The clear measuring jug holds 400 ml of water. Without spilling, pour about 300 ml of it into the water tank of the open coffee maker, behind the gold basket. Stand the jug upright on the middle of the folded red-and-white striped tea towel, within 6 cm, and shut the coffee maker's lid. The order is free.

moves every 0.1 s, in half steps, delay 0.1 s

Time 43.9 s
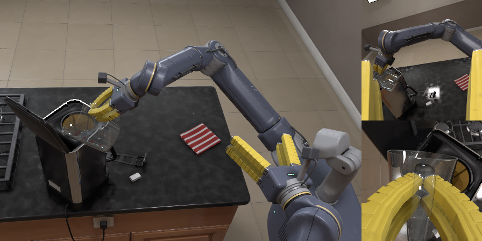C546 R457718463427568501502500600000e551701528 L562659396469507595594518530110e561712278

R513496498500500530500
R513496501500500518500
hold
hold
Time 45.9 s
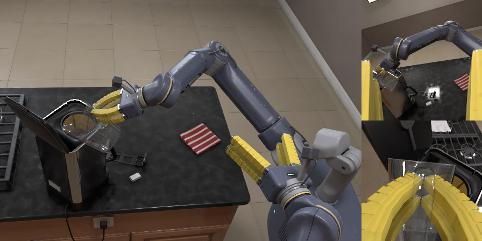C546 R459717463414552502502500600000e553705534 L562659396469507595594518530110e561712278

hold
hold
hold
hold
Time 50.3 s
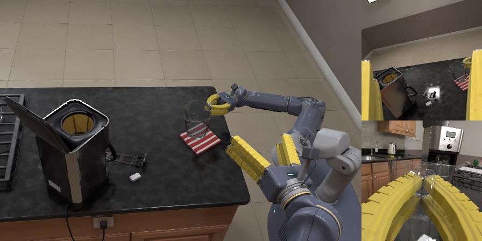C546 R566792558427479435433500574000e685784561 L562659396469507595594518530110e561712278

R520534520
R515530516e501520493
R511526512500502500500e501520493
R509526508501502499500e500514494
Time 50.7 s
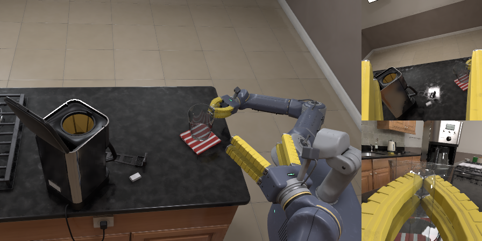C546 R571800563427480435433500575000e685787560 L562659396469507595594518530110e561712278

R507524507
R507522507503500497500
R510520509507500493500
R513518512509500490500
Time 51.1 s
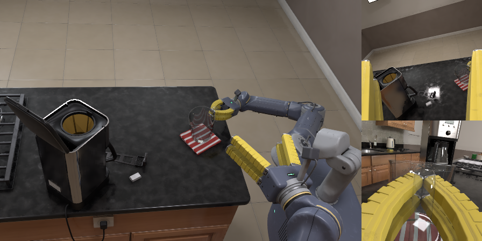C546 R573806565426483435434500575000e686788560 L562659396469507595594518530110e561712278

R515520513511500488500
R515520513509500490500
R513522512509500490500
R510524509508500491500
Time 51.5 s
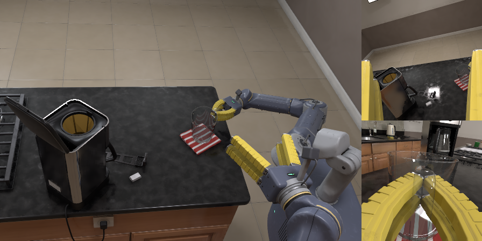C546 R576810568425494434434500575000e687783561 L562659396469507595594518530110e561712278

R509520508507500493500
R506514505505500494500
R503508503
hold
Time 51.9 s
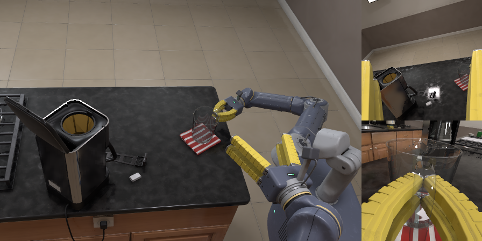C546 R578814569425501434434500575000e687782561 L562659396468507595594518530110e561712278

hold
hold
hold
hold
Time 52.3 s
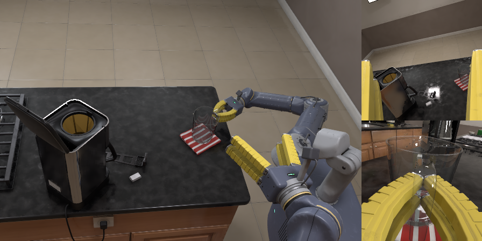C546 R578814569425501434434500575000e687782561 L562659396469507595594518530110e561712278

hold
hold
hold
hold
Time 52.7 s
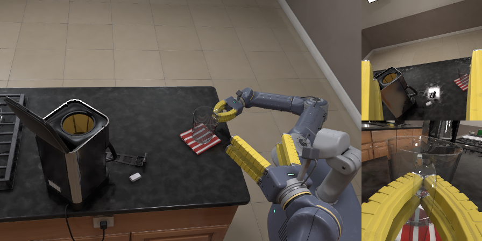C546 R578814569425501434434500575000e687782561 L562659396469507595594518530110e561712278

R500500500500500500540
R500500500500500500540
R500500500500500500540
R500500500500500500540
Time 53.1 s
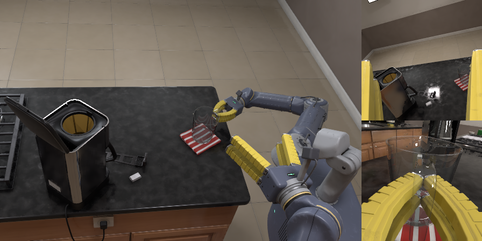C546 R578814569425501434434500575000e687782561 L562659396469507595594518530110e561712278

R500500500500500500540
R500500500500500500540
R500500500500500500529
hold
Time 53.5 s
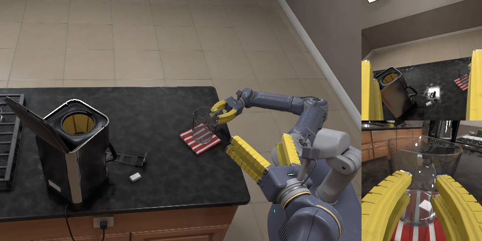C546 R578814569425501434434500575041e687782561 L562659396469507595594518530110e561712278

hold
R506498505
R512496511
R525492523501500499500
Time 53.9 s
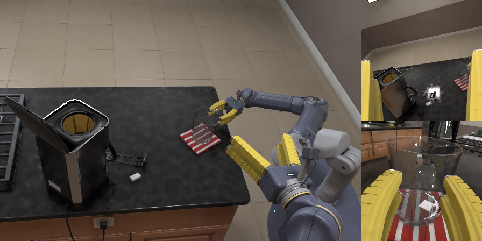C546 R578814570425501434434500575051e687781561 L562659396469507595594518530110e561712278

R539486534503500497500
R539466540504500496500
R528440535505502497500
R494424516503504500500
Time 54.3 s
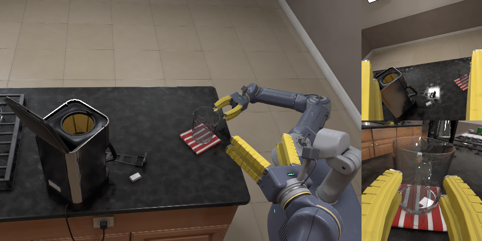C546 R586809577425504434434500576051e690775561 L562659396469507595594518530110e561712278

R458416493499504504500
R429420477499504507500
R419428468499506510500
R414436461499508510500
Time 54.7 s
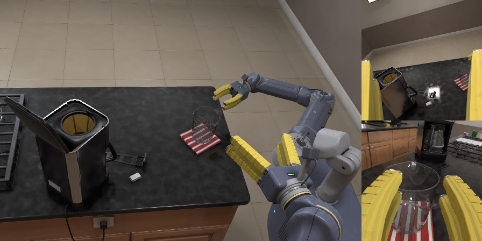C546 R578794576423503436436498577051e690771562 L562659396468507595594518530110e561712278

R411440459498508509500
R411446456499506507500
R409448452501506508500
R411452450501508508500
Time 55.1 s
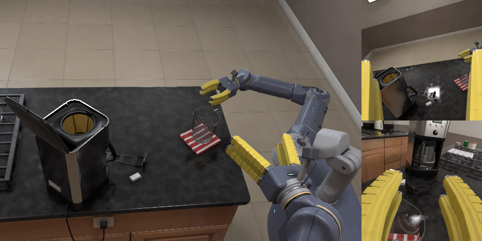C546 R560781567420498440440495580051e684771566 L562659396468507595594518530110e561712278

R410452447499508507500
R410454445500508506500
R410456445502508507500
R413458442502510507500
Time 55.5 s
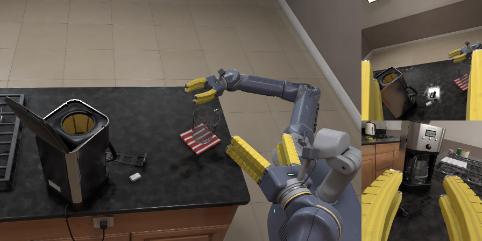C546 R538769555417494444445491583051e670771572 L562659396468507595594518530110e561712278

R413460439502510504500
R414462437503510503500
R415462436504512504500
R415462433504512504500
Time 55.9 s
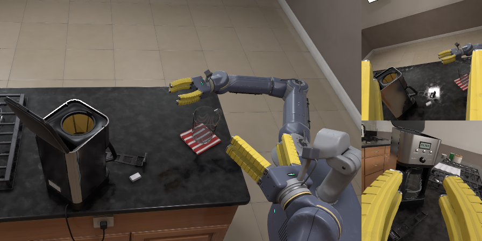C546 R522762544415493449450488586051e659769576 L562659396468507595594518530110e561712278

R418462430503512503500
R419462428503514503500
R420462427504516501500
R422464425506516500500
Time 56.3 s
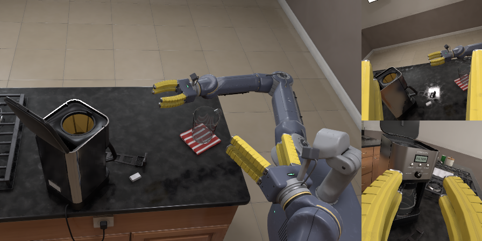C546 R505754529411492456457485589051e640764580 L562659396468507595594518530110e561712278

R424464422506516500500
R427462422506518500500
R430462419506520500500
R431466418504520498500
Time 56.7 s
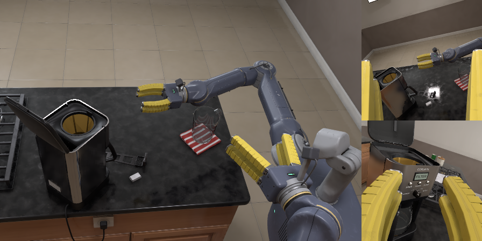C546 R489746513406493466468482593051e617751580 L562659396468507595594518530110e561712278

R434466415505520497500
R435464413505522497500
R437464412505524497500
R439464412505526494500
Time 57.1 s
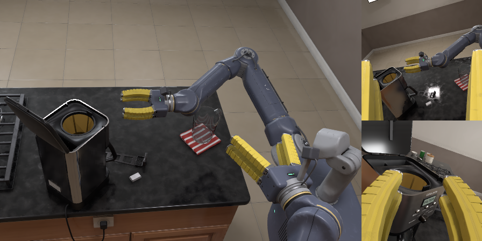C546 R475738495402496480481479596051e590732571 L562659396468507595594518530110e561712278

R444462410505528494500
R446462410505528494500
R448462408504530493500
R449462407504532493500
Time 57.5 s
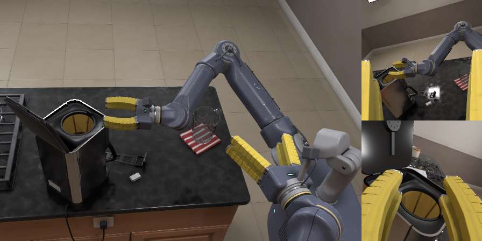C546 R463730477400500498498476597051e565715551 L562659396468507595594518530110e561712278

R453462405505532491500e416426348
R456462405504534490500
R457460406501536490500
R459462408501538490500
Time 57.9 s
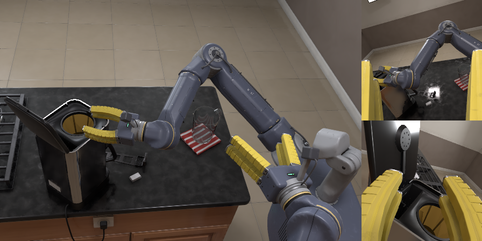C546 R452721455403507524522472594051e544698512 L562659396468507595594518530110e561712278

R461462412501538490500
R460464422499538492500
R456470435499536492500
R454482465500526494500
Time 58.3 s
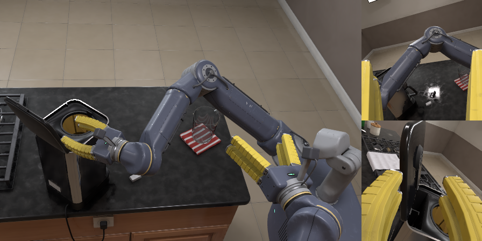C546 R444714439412512547541470586051e538694486 L562659396468507595594518530110e561712278

R453494499499514499500
R458502524
R465506528500500500500
R473504521
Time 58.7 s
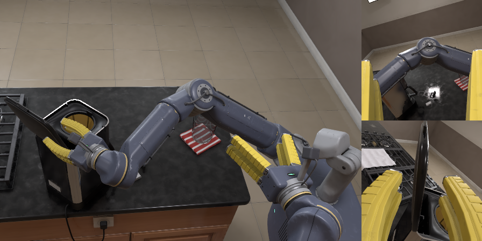C546 R434713436420515558552469580051e533699471 L562659396468507595594518530110e561712278

R480502517
R485502511
hold
hold
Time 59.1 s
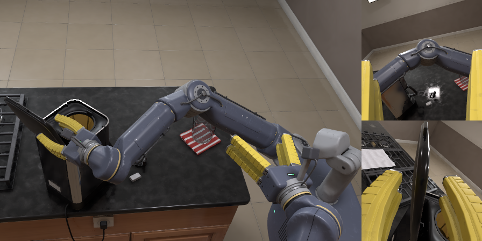C546 R430714439419515557551469580051e532701472 L562659396468507595594518530110e561712278

R503496505496500502477
R508496512492500506500
R514494523487500512500e511484533
R519492530480500517500
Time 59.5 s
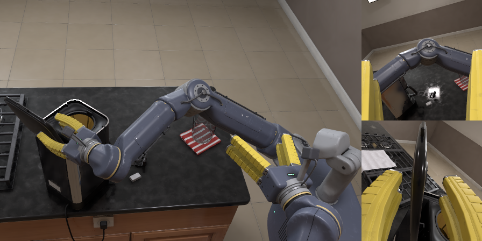C546 R431713440419515557552472581051e533700474 L562659396469507595594518530110e561712278

R522492538474500520500
R524494542470500522500
R525496547469500523500
R527500545470500524500
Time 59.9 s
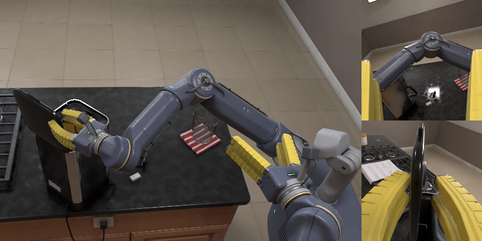C546 R436712447417513554554494584029e536697485 L562659396469507595594518530110e561712278

R528504544470500524500
R528508544472502523500
R527510545470502522500
R525514544469502523500
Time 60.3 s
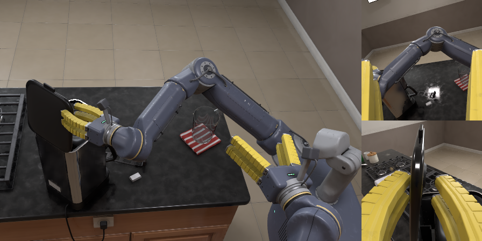C546 R442712457415509551552523582029e539697498 L562659396469507595594518530110e561712278

R525518541470502524500
R524522540472502523500e511514545
R524526540470504522500
R523528537469504523500
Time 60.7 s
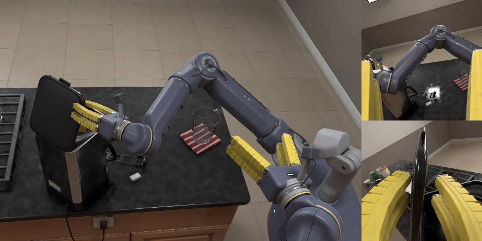C546 R448716467414505550546551573029e542701512 L562659396469507595594518530110e561712278

R522532536469504523500
R520534534470504522500
R519536533470504522500
R517538529469504523500
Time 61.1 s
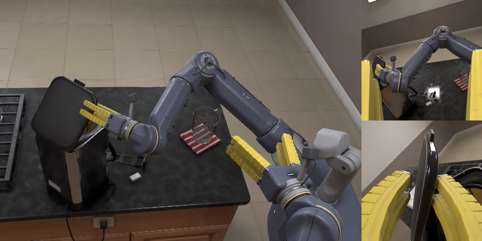C546 R452722473414503552538571559029e542706518 L562659396469507595594518530110e561712278

R516540527469504523500
R517544523470504522500
R521546519470502522500
R525546511469500520500e497536519
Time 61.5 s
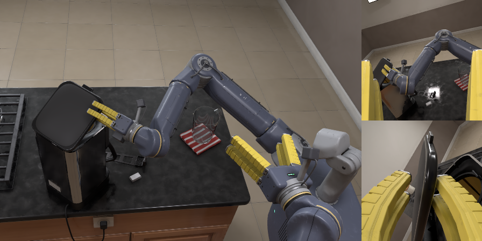C546 R456731479415501553526588540029e542714524 L562659396469507595594518530110e561712278

R535544499470500519500
R542536489471502515471
R539514486473502497500
R529490488476502479500
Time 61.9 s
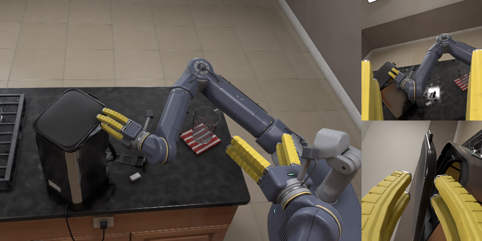C546 R463740479415501553514597520029e541722528 L562659396469507595594518530110e561712278

R514474493477500469500
R499474501478500467500
R488476511480500466500
R482480514481498467500
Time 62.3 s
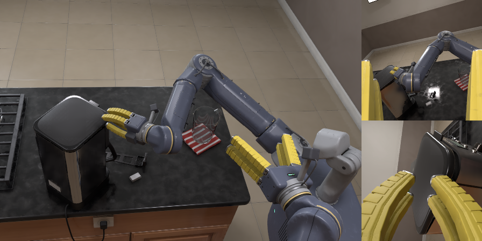C546 R466736478418526551531595503013e544717529 L562659396469507595594518530110e561712278

R478484515481498467500
R474492520481498467500
R469496523481498467500
R466504526481498467500
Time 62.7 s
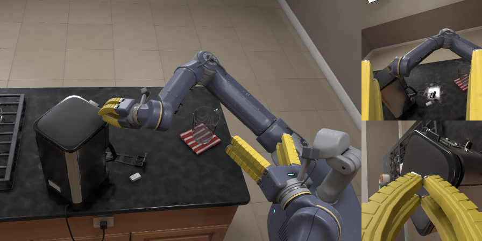C546 R462733482427552545554584491000e545714530 L562659396468507595594518530110e561712278

R467514525484498473500
R471522520487498478500
R478526515491500484500
R485526511494500489500
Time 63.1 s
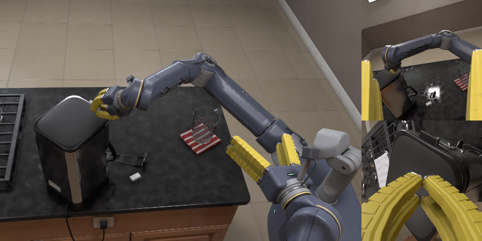C546 R455736487440571537570569482000e544716529 L562659396468507595594518530110e561712278

R492526506497500495500
R496526504
R497524503
R497522500
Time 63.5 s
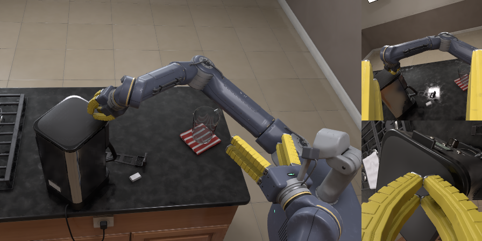C546 R453742488444575535574564480000e542720529 L562659396468507595594518530110e561712278

R499518499
R499520499
R499522499
R499518499
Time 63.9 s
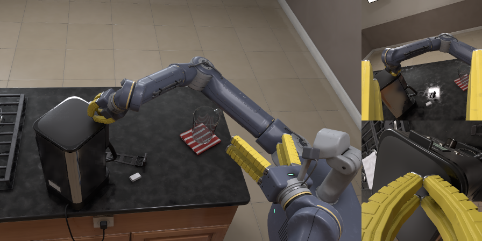C546 R453744489444575535574565480000e542721530 L562659396469507595594518530110e561712278

R499514501
R497512500500500497500
R497512500
hold
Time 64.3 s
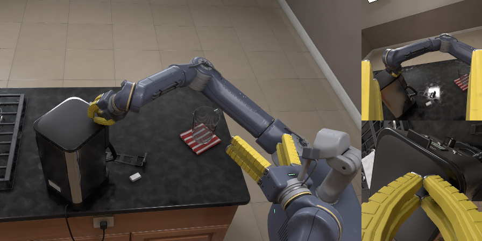C546 R453745488444575535574564480000e542721530 L562659396468507595594518530110e561712278

R497510500
R499502501
R501492501
R512474505503498500500
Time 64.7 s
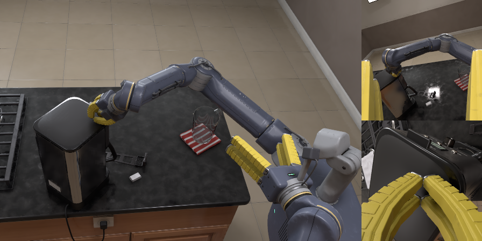C546 R453745488444576534574564480000e542721530 L562659396468507595594518530110e561712278

R526454510503494500540
R552446514503490497540
R573450520505486494540
R589458526507484493540
